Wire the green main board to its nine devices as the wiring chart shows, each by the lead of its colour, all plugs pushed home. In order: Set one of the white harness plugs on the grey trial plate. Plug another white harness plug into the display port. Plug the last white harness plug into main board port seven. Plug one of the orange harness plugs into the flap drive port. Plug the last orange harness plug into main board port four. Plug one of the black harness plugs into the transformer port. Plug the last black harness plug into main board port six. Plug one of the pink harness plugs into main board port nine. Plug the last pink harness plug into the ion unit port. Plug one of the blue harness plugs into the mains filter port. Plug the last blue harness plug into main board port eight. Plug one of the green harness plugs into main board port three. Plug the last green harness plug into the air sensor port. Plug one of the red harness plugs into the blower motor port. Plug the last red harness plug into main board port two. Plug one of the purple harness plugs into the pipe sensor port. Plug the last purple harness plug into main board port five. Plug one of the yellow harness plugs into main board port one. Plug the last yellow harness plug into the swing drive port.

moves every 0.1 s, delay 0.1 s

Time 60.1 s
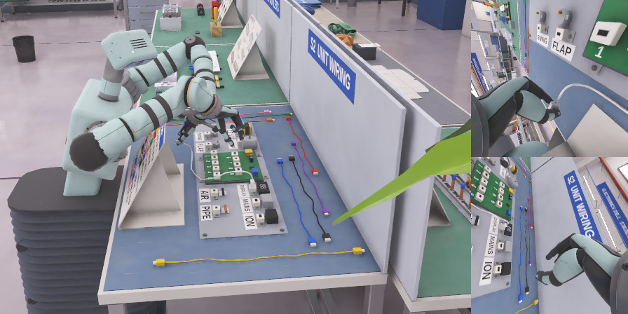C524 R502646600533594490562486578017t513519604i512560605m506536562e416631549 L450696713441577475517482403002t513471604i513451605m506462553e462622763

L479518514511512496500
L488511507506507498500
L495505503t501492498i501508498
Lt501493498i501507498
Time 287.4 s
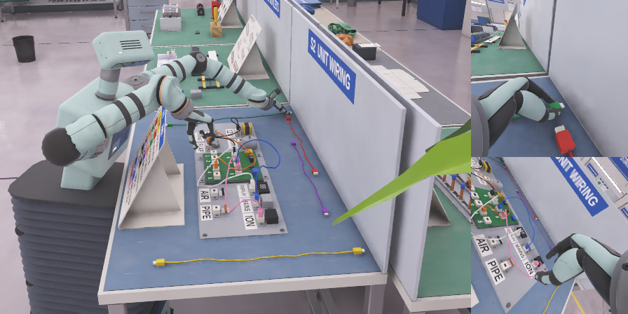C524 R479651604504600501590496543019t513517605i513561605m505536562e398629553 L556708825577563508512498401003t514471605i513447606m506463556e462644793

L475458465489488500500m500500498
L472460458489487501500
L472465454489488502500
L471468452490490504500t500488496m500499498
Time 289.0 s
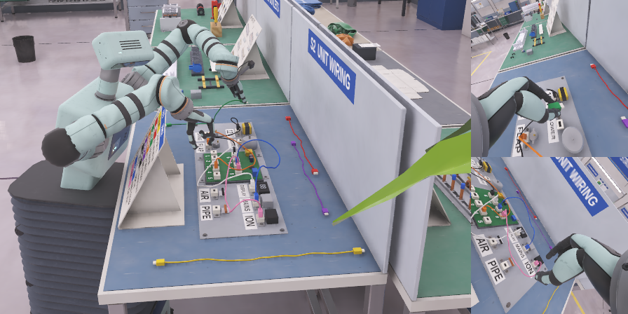C524 R479651604504600501590496543019t513517605i513561605m505536562e399629553 L506667743543590504537486408004t513471605i513448606m506462552e456611780

L468496447503510516500
L467500447503510515500
L467505448502510515500
L467511450501510515500
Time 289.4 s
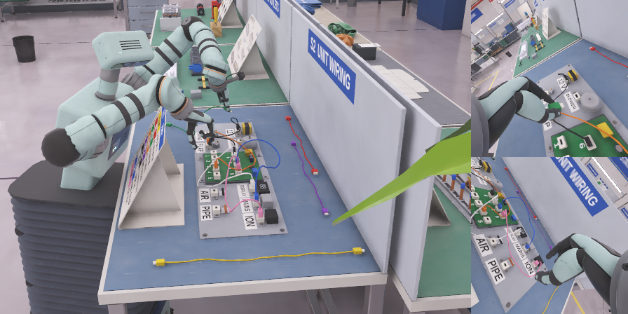C524 R479651604504600501590496543019t513517605i513561605m505536562e399629553 L492667719523597504525498403004t513471605i513448606m506462552e463604762

L468517452500509514500
L471527457499508511500
L474538463498506509500
L481548473497504507500
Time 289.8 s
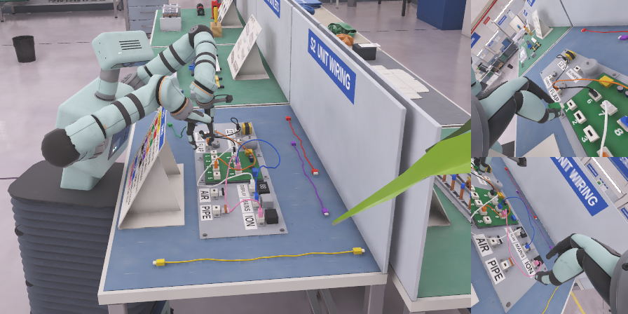C524 R479651604504600501590496543019t513517605i513561605m505536562e398629553 L480675701508600503514502401004t513471605i513448606m506462552e471608743

L488553483497503505500
L493545492t502487496
L497532498
L499517501498500500500
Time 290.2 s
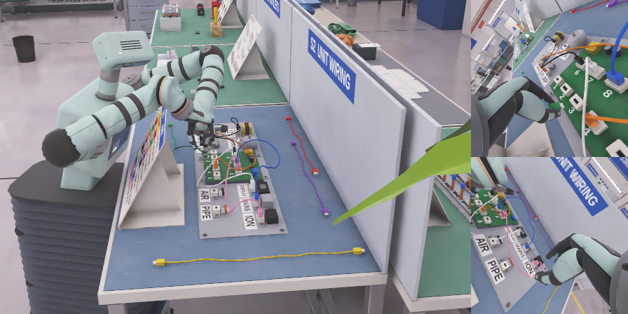C524 R479651604504600501590496543019t513517605i513561605m505536562e399630553 L475698691500600501509501400004t513471605i513448606m506462552e480624733

L499505501t502489496i502512496
L499500501t502490497i502511497
Lt501494498i501507498m500500501
Lm500501502
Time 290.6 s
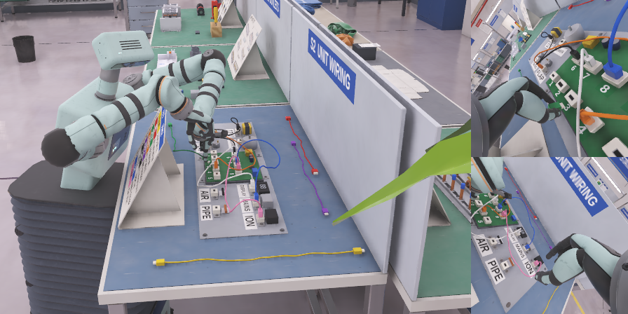C524 R479651604504600501590496543019t513517605i513561605m505536562e398629553 L474701691500600500509500400004t514471605i513448606m506462552e481628733

Lm500501503
hold
hold
hold
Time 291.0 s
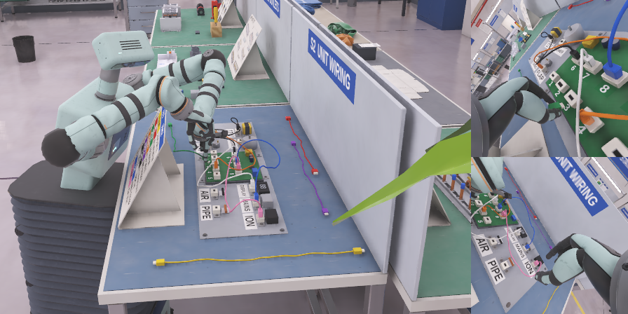C524 R479651604504600501590496543019t513517605i513561605m505536562e398629553 L475701691500600500509500400004t513472605i513447606m506463555e481628733

hold
L499499502
hold
L499499502
hold
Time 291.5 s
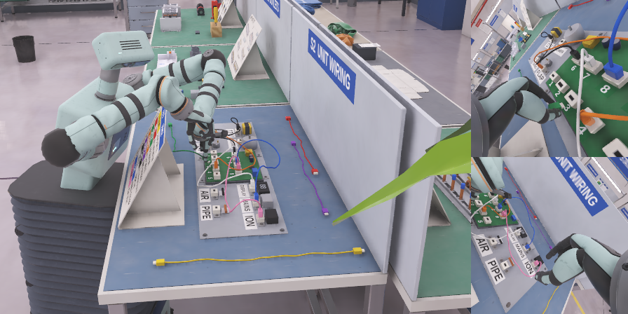C524 R479651604504600501590496543019t513517605i513561605m505536562e398629553 L475702692500600500509500400004t513472605i513447606m506463555e481628733

hold
hold
hold
L501500502
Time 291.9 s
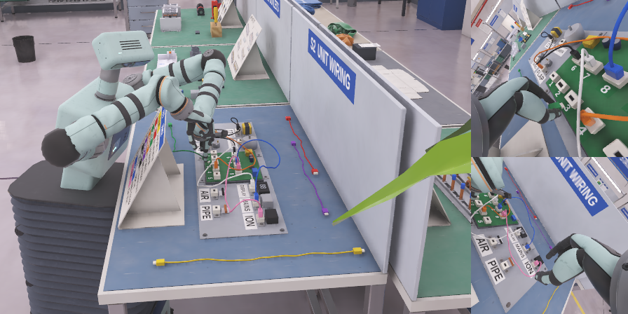C524 R479651604504600501590496543019t513517605i513561605m505536562e398629553 L474702692500600500509500400004t513472605i513447606m506463555e481628733

L503502502
L506502502
L507501502
L507498502
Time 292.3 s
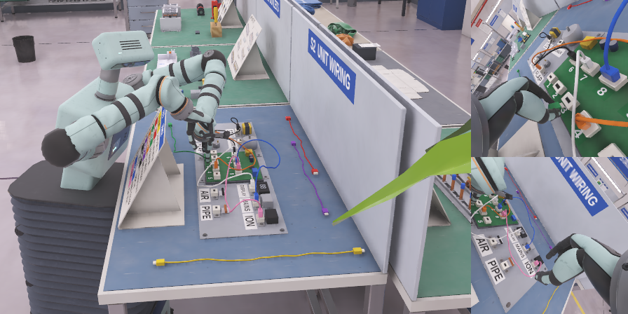C524 R479651604504600501590496543019t513517605i513561605m505536562e398629553 L477703692500600500509500400004t513472605i513447606m506463555e481628733

L507495502500500500500
L507495502
L507497502
L505498501
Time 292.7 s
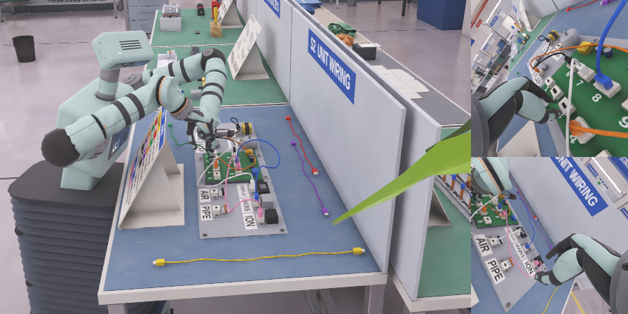C524 R479651604504600501590496543019t513517605i513561605m505536562e398629553 L480702693500600500509500400004t513472605i513447606m506463555e481627734

L502499501
hold
L500498501
L500496501t500493498i501509498
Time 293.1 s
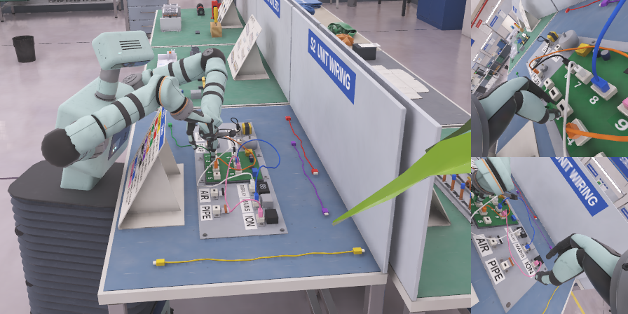C524 R479651604504600501590496543019t513517605i513561605m505536562e398629553 L481702693500600500509500400004t513472605i513447606m506463555e481627734

L500494501t501492497i502510497
L499494501t501493498i502509498
L500494501i501508498
L504496502
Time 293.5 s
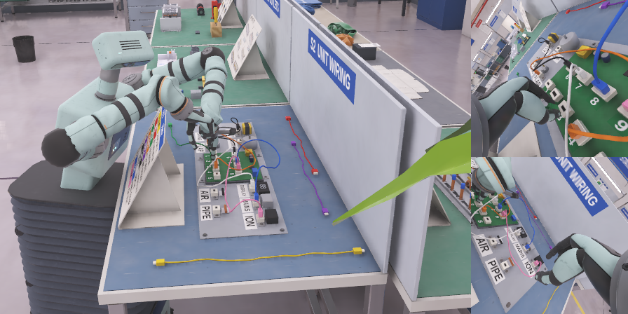C524 R479651604504600501590496543019t513517605i513561605m505536562e398629553 L481700693500600500509500400004t513472604i513448606m506463555e481626734

L507498502
L506499502
hold
hold
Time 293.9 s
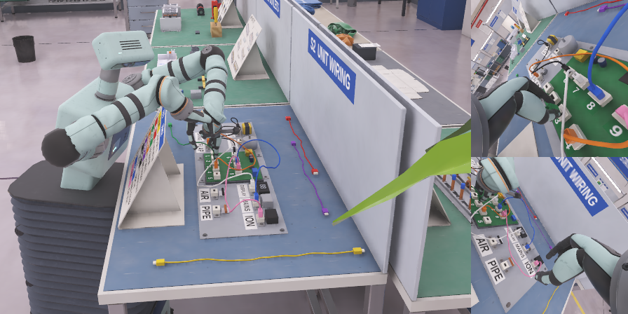C524 R479651604504600501590496543019t513517605i513561605m505536562e398629553 L484699693500600500509500400004t513472605i513448606m506463555e480625734

hold
hold
hold
hold
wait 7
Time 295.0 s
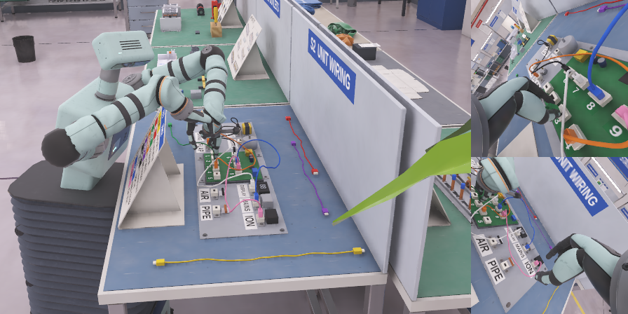C524 R479651604504600501590496543019t513517605i513561605m505536562e398629553 L484699693500600500509500400004t513472605i513448606m506463555e480625734

hold
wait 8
L500500501500500505500
L500502501499500509500
L500503501499500507500
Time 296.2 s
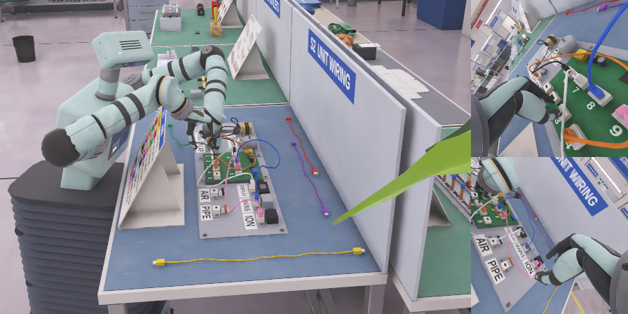C524 R479651604504600501590496543019t513517605i513561605m505536562e398629553 L484700693497600500509500400004t513472605i513448606m506463555e480625734

L499503501
L499502501
L499501501
L499501501t501491498i502510497
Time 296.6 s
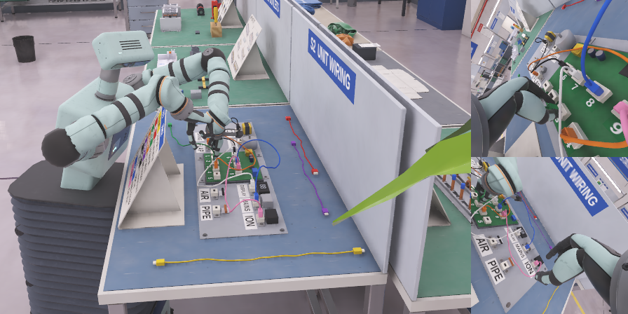C524 R479651604504600501590496543019t513517605i513561605m505536562e398629553 L484701693491600499509500400004t513472605i513448606m506463555e481627735

Li502511497m500500499
Lt501489497i502512496
Lt501488496i502513495m500499498
Lt501487496i502514495
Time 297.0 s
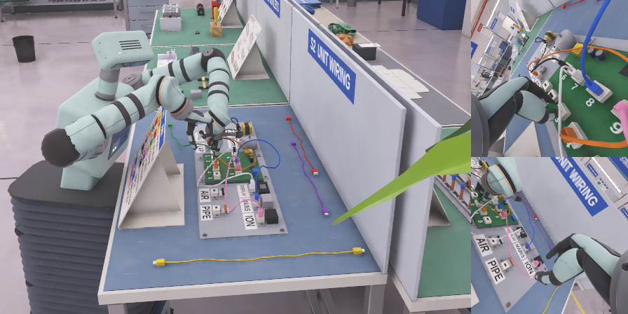C524 R479651604504600502590496543019t513517605i513561605m505536562e398629553 L484701693491600499509500400004t513472605i513448606m506463555e481627734

hold
hold
L499501501t502481493i503518493
L500503501t504471487i506528486m500500501
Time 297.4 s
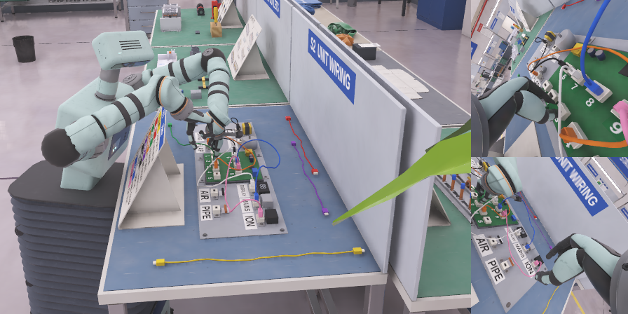C524 R479651604504600502590496543019t513517605i513561605m505536562e398629553 L484701693491600499509500400004t512472605i513449606m506462553e481627734

L500505501500501500500t505465481i507534480
L499505502500506500500m500501500
L499505502500507500500m500500499
L498505502500500500500
